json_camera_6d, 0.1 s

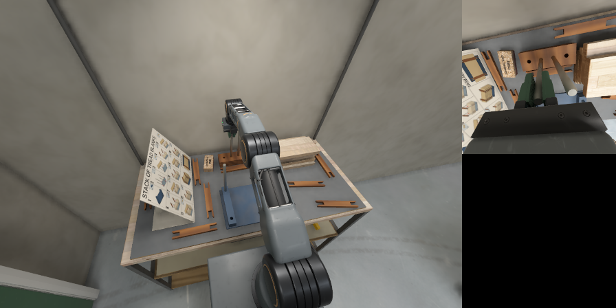R 2 -109 924, -5 52 85, 98 -15 15, 14. Base. Head -12 46. Camera 817, 0 -70 -72
{"arm": {"position": [0.002, -0.109, 0.924], "rotation": [-0.205, -0.839, 0.504, 0.977, -0.147, 0.152], "gripper": 0.014}, "base": [0.000, 0.000, 0.000], "head": [-0.203, 0.798]}

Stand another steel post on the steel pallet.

{"arm": {"position": [0.002, -0.127, 0.904], "rotation": [-0.205, -0.839, 0.504, 0.977, -0.147, 0.152], "gripper": 0.000}, "base": [0.000, 0.000, 0.000], "head": [-0.204, 0.797]}
